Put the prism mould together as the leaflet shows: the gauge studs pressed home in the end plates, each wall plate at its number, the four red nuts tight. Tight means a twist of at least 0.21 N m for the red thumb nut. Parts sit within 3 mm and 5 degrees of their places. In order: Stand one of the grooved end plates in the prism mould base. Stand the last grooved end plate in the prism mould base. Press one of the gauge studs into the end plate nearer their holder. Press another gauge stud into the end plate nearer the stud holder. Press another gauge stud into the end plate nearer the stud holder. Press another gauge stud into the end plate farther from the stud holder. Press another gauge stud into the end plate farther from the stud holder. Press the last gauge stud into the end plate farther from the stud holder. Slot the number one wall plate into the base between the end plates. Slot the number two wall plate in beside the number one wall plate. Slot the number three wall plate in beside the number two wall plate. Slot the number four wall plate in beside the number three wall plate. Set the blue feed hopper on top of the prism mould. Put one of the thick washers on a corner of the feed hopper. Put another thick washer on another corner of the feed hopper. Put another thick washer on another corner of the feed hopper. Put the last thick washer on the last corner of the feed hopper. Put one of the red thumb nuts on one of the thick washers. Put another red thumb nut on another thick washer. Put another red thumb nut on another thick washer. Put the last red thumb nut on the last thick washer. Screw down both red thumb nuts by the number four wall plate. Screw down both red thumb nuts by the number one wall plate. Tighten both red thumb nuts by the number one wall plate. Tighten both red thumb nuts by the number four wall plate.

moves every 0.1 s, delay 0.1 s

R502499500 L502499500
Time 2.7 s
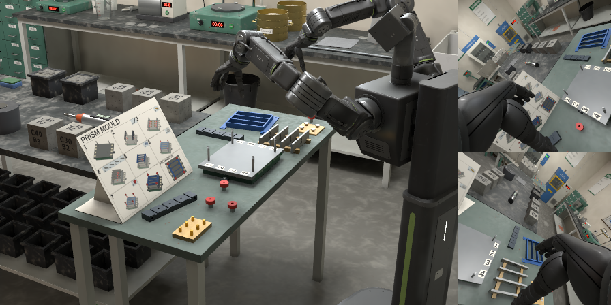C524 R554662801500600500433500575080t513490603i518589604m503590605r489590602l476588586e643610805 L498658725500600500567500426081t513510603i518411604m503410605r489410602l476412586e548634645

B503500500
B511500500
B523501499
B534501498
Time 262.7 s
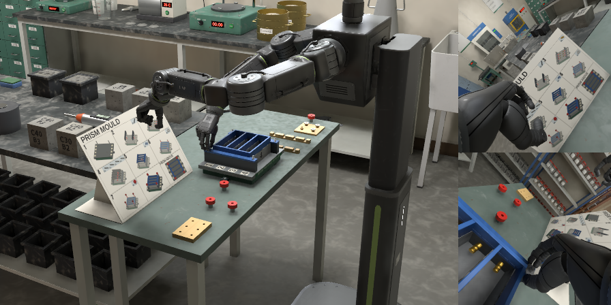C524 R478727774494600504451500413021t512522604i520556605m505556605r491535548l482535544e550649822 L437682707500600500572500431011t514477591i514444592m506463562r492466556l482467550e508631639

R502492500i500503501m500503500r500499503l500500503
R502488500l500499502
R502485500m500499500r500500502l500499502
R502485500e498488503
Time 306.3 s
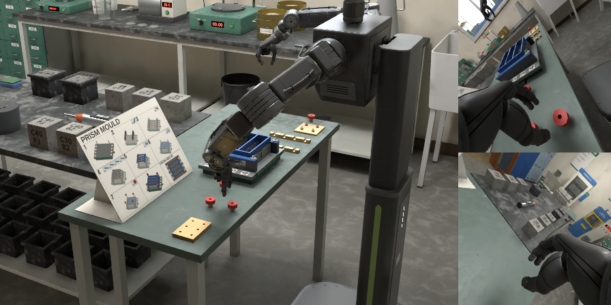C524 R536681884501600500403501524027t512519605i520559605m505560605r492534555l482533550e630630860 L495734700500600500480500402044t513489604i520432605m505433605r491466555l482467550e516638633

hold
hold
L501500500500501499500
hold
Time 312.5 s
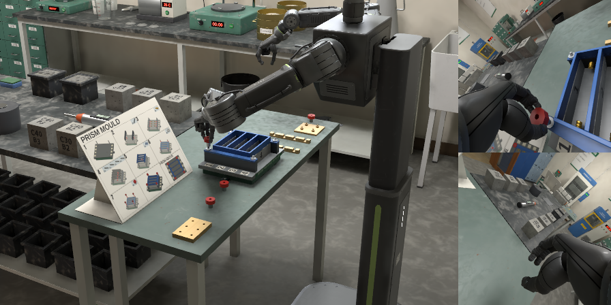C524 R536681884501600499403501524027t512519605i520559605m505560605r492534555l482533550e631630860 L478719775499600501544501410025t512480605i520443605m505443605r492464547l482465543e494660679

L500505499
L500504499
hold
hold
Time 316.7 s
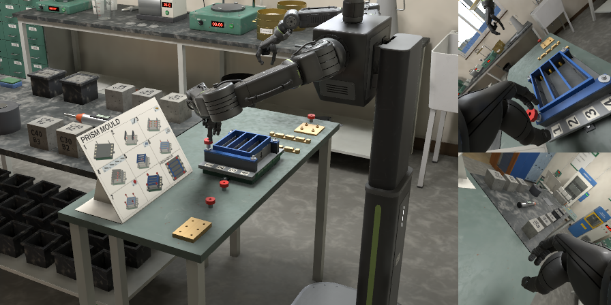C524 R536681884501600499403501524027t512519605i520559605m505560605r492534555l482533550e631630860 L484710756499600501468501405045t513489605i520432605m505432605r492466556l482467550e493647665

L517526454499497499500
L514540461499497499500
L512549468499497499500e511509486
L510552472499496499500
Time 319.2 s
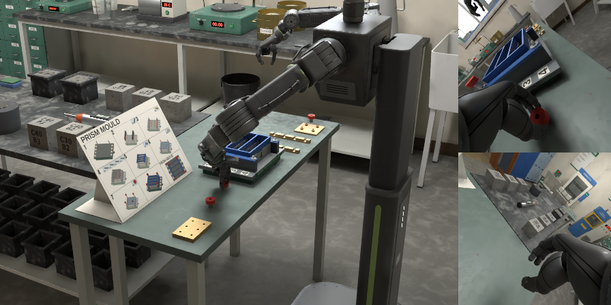C524 R536681884501600499403501524027t512519605i520559605m505560605r492534555l482533550e630630860 L492744736501600500475500403026t512482605i520443606m505443606r492466556l482467550e502657656

Lt502485496i499504498m500504498l501500498
L501497500r500500497
L501491501500499501500i499507498m500506498l501500498
L502480506500497501500r500500498l500500498
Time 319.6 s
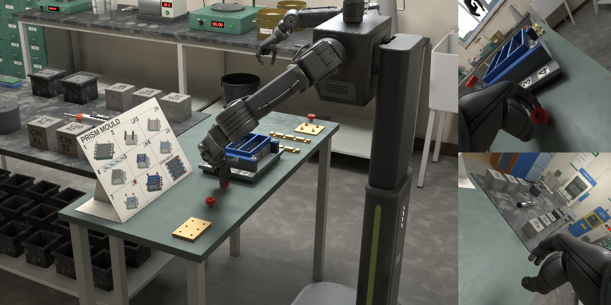C524 R536681884501600500403501524027t512519605i520559605m505560605r492534555l482533550e630630860 L492744736501600500475500403024t513479604i520442605m505442605r492466553l483467548e502656656

L502468514500495500500r500500498l500500498
L503457525500491500500r500500498l500500498
L505449535500488500500
L506445542500486500500r500500498l500499498
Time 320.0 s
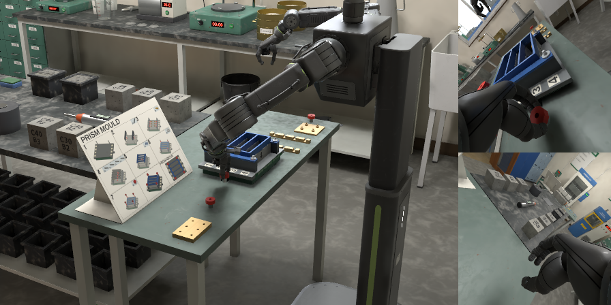C524 R536681884501600500403501524027t512519605i520559605m505560605r492534555l482533550e630630860 L492735740500600500480500402024t513479604i520442605m505442605r492466551l483467546e501653656

L506445546501484500500
L506451551501484500500r500500498e485498528
L506461556501483500500
L507473562500483500500
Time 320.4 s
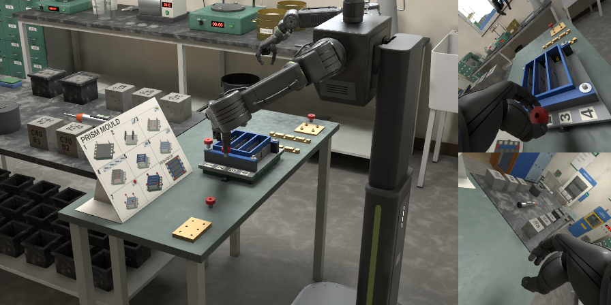C524 R536681884501600500403501524027t512519605i520559605m505560605r492534555l482533550e630630860 L494716757500600500499500400024t513479604i520442605m505442605r492466549l482466544e495651664

L508485567500483500500r499499499l500499499
L508493571501483500500
L509498572501483500500
L509502572501484500500e504519574
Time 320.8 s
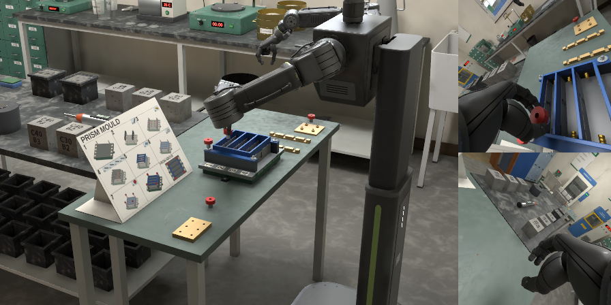C524 R536681884501600500403501524027t512519605i520559605m505560605r492534555l482533550e631630860 L496711780500600499519499402024t513479604i520442605m505442605r491465548l482465543e492658685

L509504572501484500500r500499499e510516576
L509508568501485501500e515514572
L508511560501486501500e519513564
L507513545501489501500
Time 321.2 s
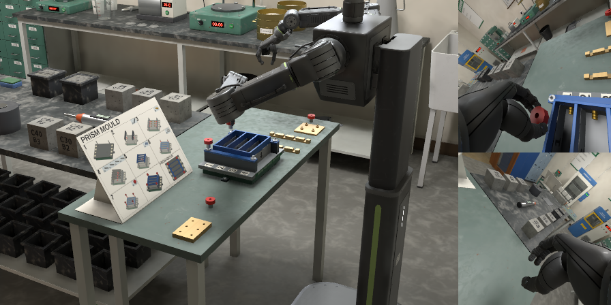C524 R536681884501600500403501524027t512519605i520559605m505560605r492534555l482533550e631630860 L498713803501600499536499407024t513479604i520442605m505442605r491465547l482465543e496663709

L504512528501493501500
L503510514
hold
hold
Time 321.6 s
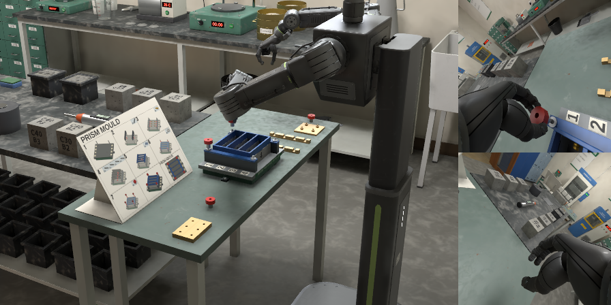C524 R536681884501600499403501524027t512519605i520559605m505560605r492534555l482533550e631630860 L500716814500600500543500410024t513479604i520442605m505442605r491465547l482465543e500665717

hold
hold
hold
L500500499
L500501498
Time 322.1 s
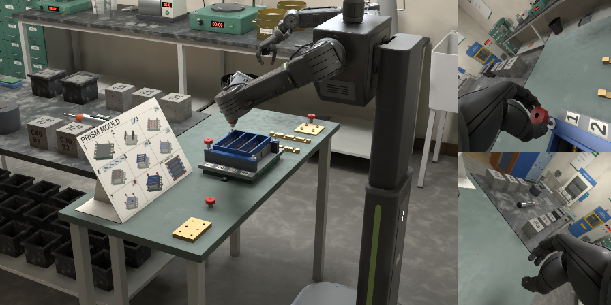C524 R536681884501600499403501524027t512519605i520559605m505560605r492534555l482533550e631630860 L500717814500600500543500410024t513479604i520442605m505442605r491465547l482465543e500665717

L500502498
L500504498500499501500
L500505498
L501506498501500501500
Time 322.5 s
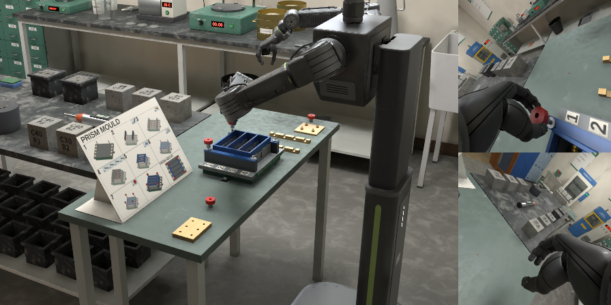C524 R536681884501600499403501524027t512519605i520559605m505560605r492534555l482533550e631630860 L499718814499600500544500410024t513479604i520442605m505442605r491465547l482465543e501666717

L501506498501500501500
L500506498
L500505498
L500504499
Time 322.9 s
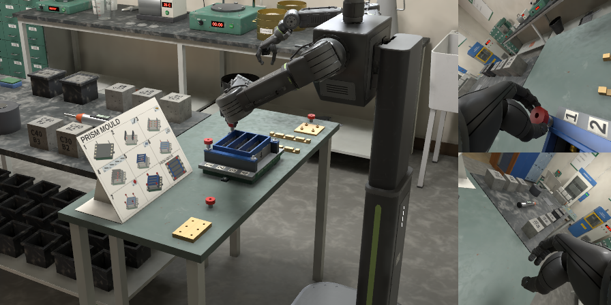C524 R536681884501600499403501524027t512519605i520559605m505560605r492534555l482533550e631630860 L500721814499600501544501410024t513479604i520442605m505442605r491465547l482465543e501667717

hold
hold
hold
L500501499499515500500t502485496i499509498m500507497r500499500
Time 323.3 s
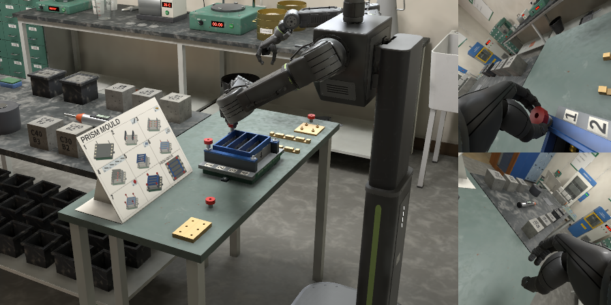C524 R536681884501600499403501524027t512519605i520559605m505560605r492534555l482533550e631630860 L500721814498600501544502410024t513479604i520442605m505443605r491465547l482465543e501667717

L501501498499531500500t502478493i498512497m500511496
L501501498499543500500t502477493i498513497
L501501498500546500500
L500501498500547500500m499512496
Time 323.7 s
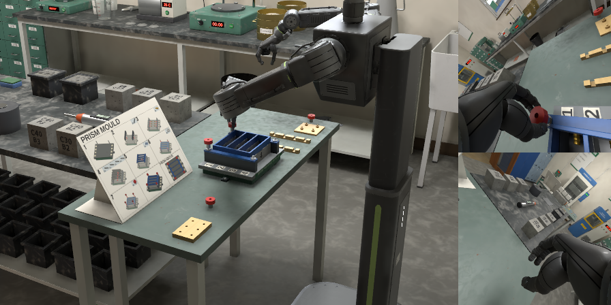C524 R536681884501600499403501524027t512519605i520559605m505560605r492534555l482533550e631630860 L500721814498600500505500400023t513479604i519443605m505443605r492464547l482465543e498662717

L500501498500545500500
L500501498501533500500
hold
hold
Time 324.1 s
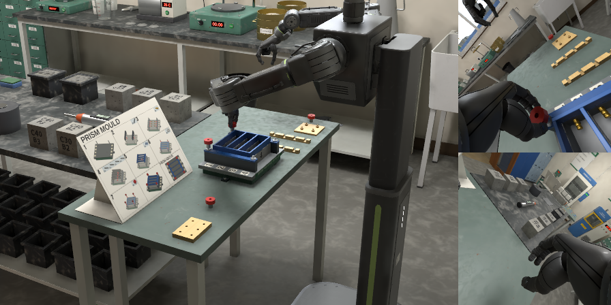C524 R536681884501600499403501524027t512519605i520559605m505560605r492534555l482533550e631630860 L499721814498600501466500406023t514479604i519442605m504444605r492464547l482465543e498660720

L501501498
hold
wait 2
L501500499t500482495i499510497m501508497
Lt500494499i500504499m500503499
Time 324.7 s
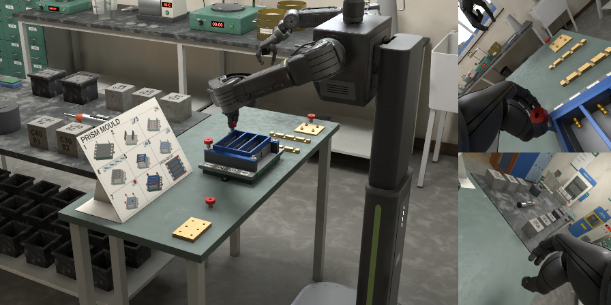C524 R536681884501600499403501524027t512519605i520559605m505560605r492534555l482533550e631630860 L499721814499600501464501407023t514479604i519442605m504444605r492464547l482465543e498660720

L501499498t500501500i500499500m500499500
L501498498t500501500i500498500
L501497498t500501500i500498500m500498500
L501493498t500502500i500498500m500498500
L501488498t500505500i500495500m500494500r500501501l500500501
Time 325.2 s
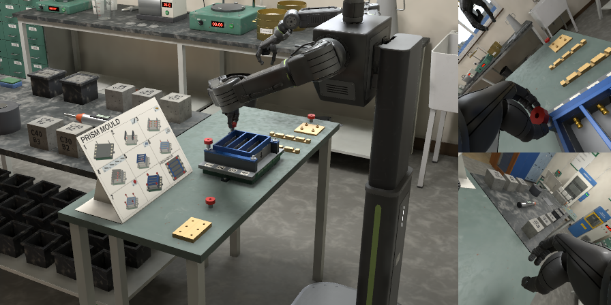C524 R536681884501600499403501524027t512519605i520559605m505560605r492534555l482533550e631630860 L499720814499600501464500407029t514481605i519440605m504441605r492464547l482465543e498660720

L501484499t499508500i500493500m500491500r500500503l501502502
L500484499m501493500r500502505l500501504
L500489499r500501503l500501503
Lt499501500
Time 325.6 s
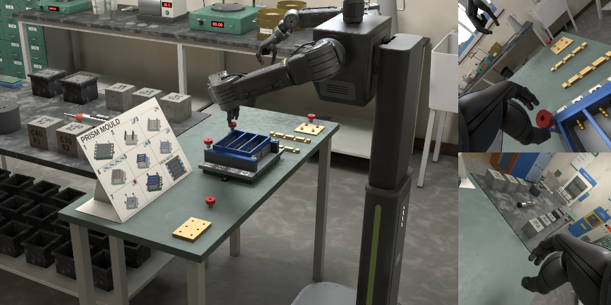C524 R536681884501600499403501524027t512519605i520559605m505560605r492534555l482533550e631630860 L499716814498600501464500407043t513489605i519433605m505433605r492466552l482467547e497657720

Lr500500502l500500501
Ll500500501
Ll500500501
Lr500500502l500500501
L500496495l501500501e497495498
L499491489500499500500l501500501
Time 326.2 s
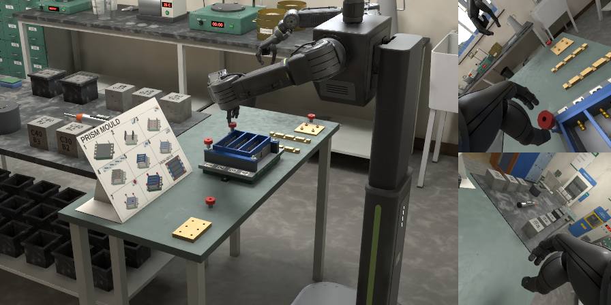C524 R536681884501600499403501524027t512519605i520559605m505560605r492534555l482533550e631630860 L500715814499600501464500407044t513489605i519433605m505433605r492466554l482467548e497657719

L497485478500497500500r500501501l500500501
L495479465500494500500l500500501
L492478452500493500500l500500501
L490482441500492500500
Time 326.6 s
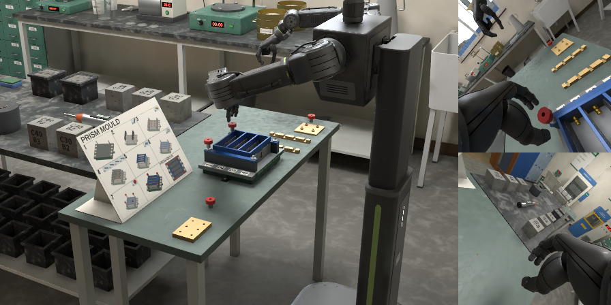C524 R536681884501600499403501524027t512519605i520559605m505560605r492534555l482533550e631630860 L498710806498600501468500405044t513489605i519433605m505433605r492466555l482467549e492653709

L490488434499491499500
L489494431499491499500e495490433
L489497429499491499500
L489499429499491499500
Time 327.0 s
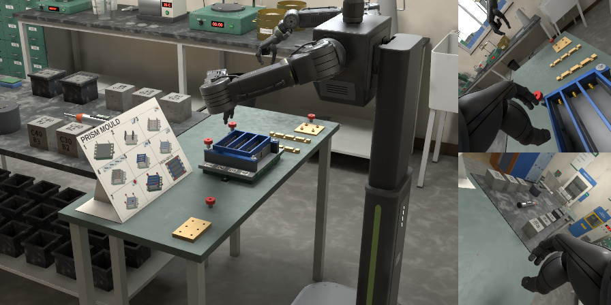C524 R536681884501600499403501524027t512519605i520559605m505560605r492534555l482533550e631630860 L494706786498600501478501403044t513489605i519433605m505433605r492467556l482467550e489650686

L489500428499491499500
L488500428499491499500
L488500428499491499500
L488500429500491499500
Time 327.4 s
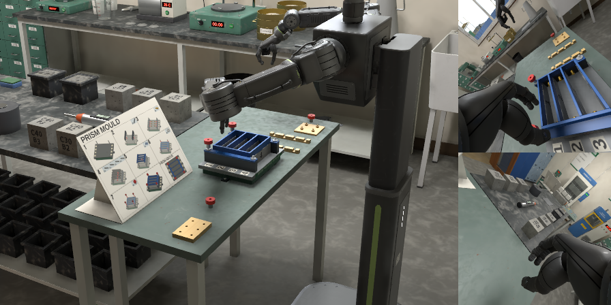C524 R536681884501600499403501524027t512519605i520559605m505560605r492534555l482533550e631630860 L490706762498600500488500401044t513489605i519433605m505433605r492467556l482467550e494647664

L489505430500491499500
L489512433499490499500
L490523436499490499500
L490533441499491499500
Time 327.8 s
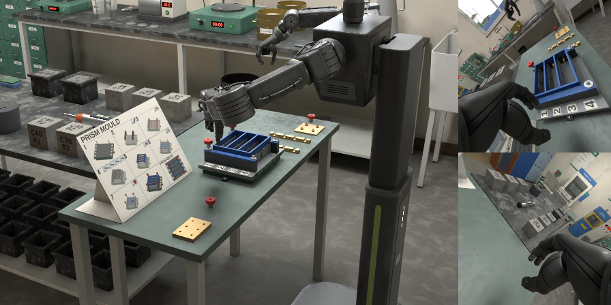C524 R536681884501600499403501524027t512519605i520559605m505560605r492534555l482533550e631630860 L486708740499600501499501400044t513489605i519433605m505433605r492467556l482467550e503642646

L491540444499491500500
L491544446499491500500
L491545448499491500500
L492544450500491500500
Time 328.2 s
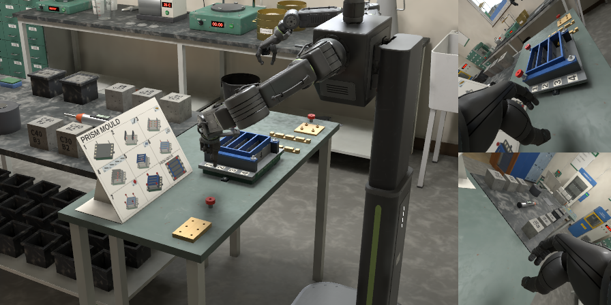C524 R536681884501600499403501524027t512519605i520559605m505560605r492534555l482533550e630630860 L483722721500600500509500400044t513489605i519433605m505432605r492467556l482467550e510641639

L493538456500492500500
L495529466500494501500
L496519477499496501500
hold
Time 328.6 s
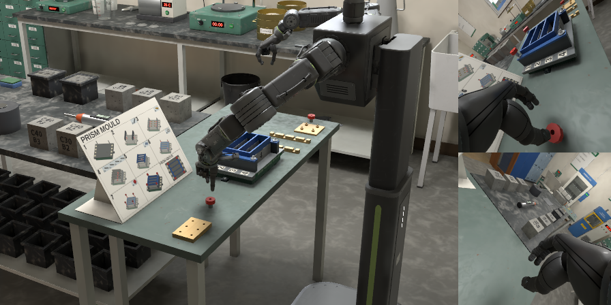C524 R536681884501600500403501524027t512519605i520559605m505560605r492534555l482533550e630630860 L481734708500600500518500402044t513489605i519433605m505432605r492467556l482467550e513642637

hold
hold
hold
hold
hold
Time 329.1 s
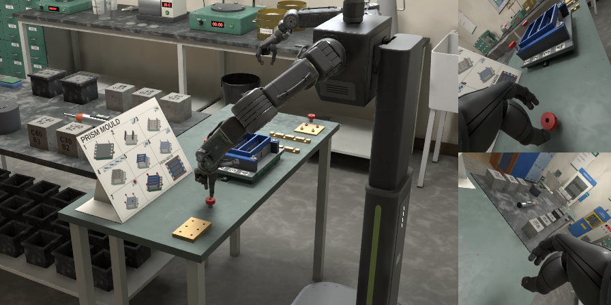C524 R536681884501600500403501524027t512519605i520559605m505560605r492534555l482533550e630630860 L480735706500600499519500402044t513489605i519433605m505432605r492467556l482467550e513642636

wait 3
L501505501
L501510501501500500500e495505506
L501517501
L501519501t500497500i501503500m500503500
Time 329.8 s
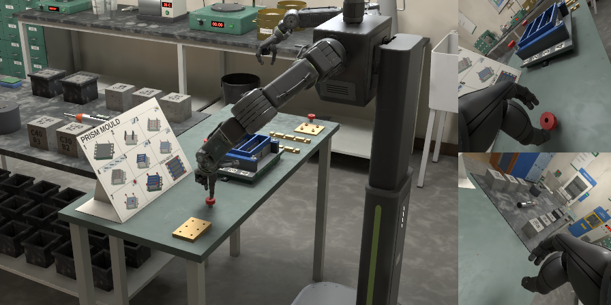C524 R536681884501600500403501524027t512519605i520559605m505560605r492534555l482533550e630630860 L480737706500600500519500402044t513489605i519433605m505432605r492467556l482467550e512643638

L501519500t500495500i501505500m500505500
L501514499500500500500t500495500i500505500
L501508499t500495500i500505500m500505500
Lt500495500i500506500m500505500
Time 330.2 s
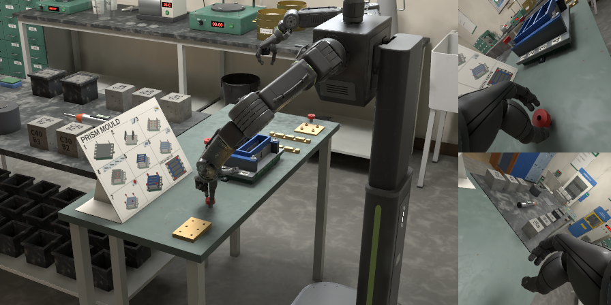C524 R536681884501600500403501524027t512519605i520559605m505560605r492534555l482533550e630630860 L480743707500600500519500402035t513484605i520438605m505437605r492467556l482467550e511647640

Lt500495500i500506500m500505500
Lt500495500i500506500m500505500
Lt500499500i500502500m500501500
Lt500494498i499503499m500502499
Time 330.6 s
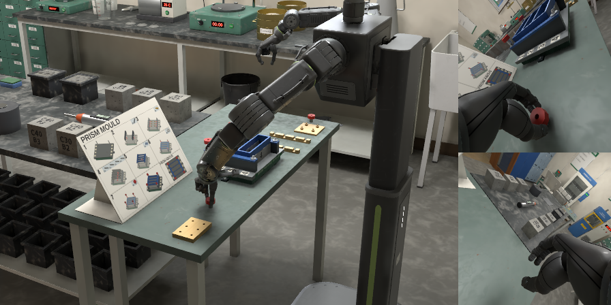C524 R536681884501600500403501524027t512519605i520559605m505560605r492534555l482533550e630630860 L480744706500600500519500402027t513481605i520442606m505442605r492467556l482467550e511647640

Lt501489497i499505498m500503498r500500498l500500498
Lt501486496i499506498m500505498l501500498
L501497500t501487497r500500497
L502492501i499507499l501499498
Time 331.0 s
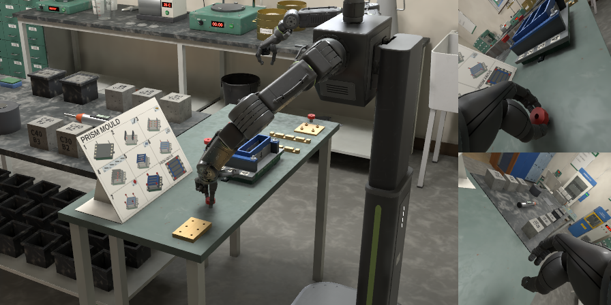C524 R536681884501600500403501524027t512519605i520559605m505560605r492534555l482533550e630630860 L481744706500600500519500402025t513480604i520443605m505442605r492467554l482467548e511647640

L506485507500499500500t501489498r500500498
L513478515500497500500r500500498l500500498
L522473526500496499500
L530471536500495499500i499507498r500500498l500500498
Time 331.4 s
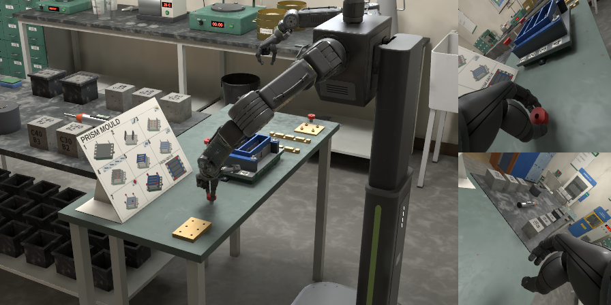C524 R536681884501600500403501524027t512519605i520559605m505560605r492534555l482533550e630630860 L483739709500600500521500402025t512480604i520443606m505442605r492467551l482466546e511643639

L535472543500493500500
L538472547500492501500t502488497r500500498l500499498
L539471550501491501500
L540470551501491501500
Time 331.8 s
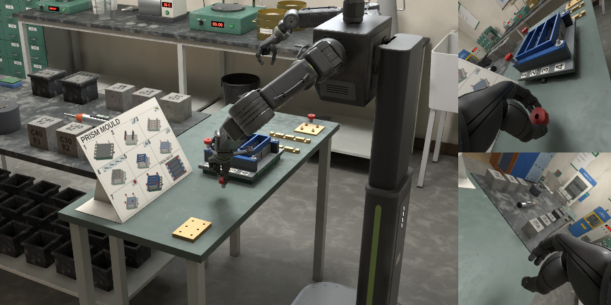C524 R536681884501600500403501524027t512519605i520559605m505560605r492534555l482533550e630630860 L494730723501600499527499404025t512480604i520443606m505442605r492467549l482466544e511647640

L540470552501491500500r500499499l500499499
L541470551501491500500
L539473549501491500500
L535479543501492500500
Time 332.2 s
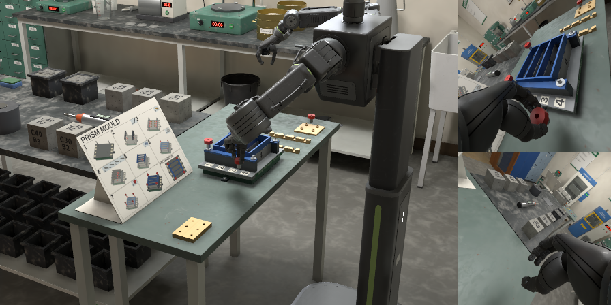C524 R536681884501600500403501524027t512519605i520559605m505560605r492534555l482533550e630630860 L506721739501600500536499407025t513480604i520443606m505442605r492466548l482465543e509654645

L529487534501494500500r499499499
L519494522
L511500511
L505502504
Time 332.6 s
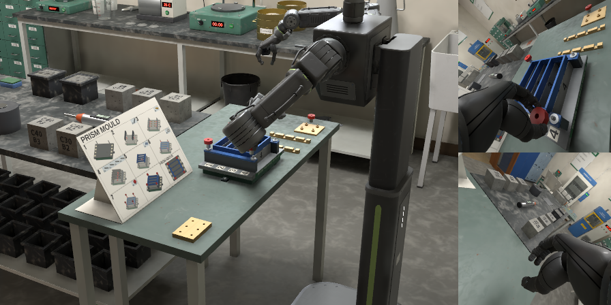C524 R536681884501600499403501524027t512519605i520559605m505560605r492534555l482533550e630630860 L516716752500600501543500410025t513480604i520443606m505442605r491465547l482465543e507666658

L502501500500500500500
L501500499
hold
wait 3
L500500498
